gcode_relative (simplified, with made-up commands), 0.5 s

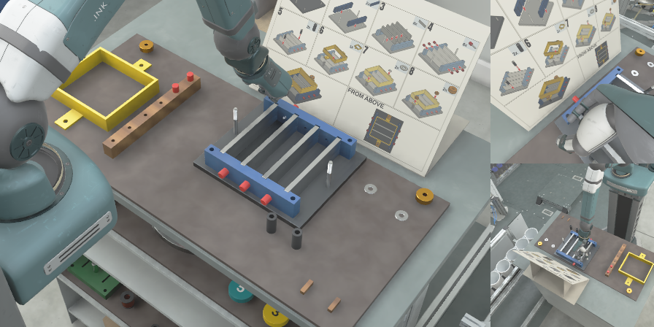R 616 42 99, 25 60 -76, 39 -78 -48, 15, tips 15 25 124, 15 68 125, 6 43 76. Base. Camera -243 -623 1079, 52 42 -74, 63 -78 0

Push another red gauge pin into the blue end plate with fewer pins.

G91 G1 X-55.5 Y94.2 Z-15.1 A5.0 B-39.0 C6.8 S15.2
M100 (middle) 0.1 0.5 -1.1
